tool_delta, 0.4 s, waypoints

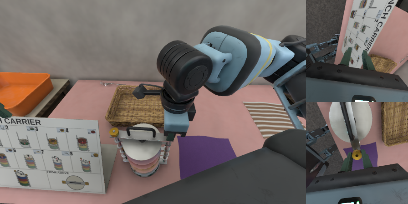R 50 314 183, 0 100 0, 6 0 100, 27. L -375 239 169, 0 100 0, -7 0 100, 32. Base. Head -18 46. Camera 1370, 0 72 70, 100 0 0

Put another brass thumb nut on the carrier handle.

R500500504500500500495 B500500500
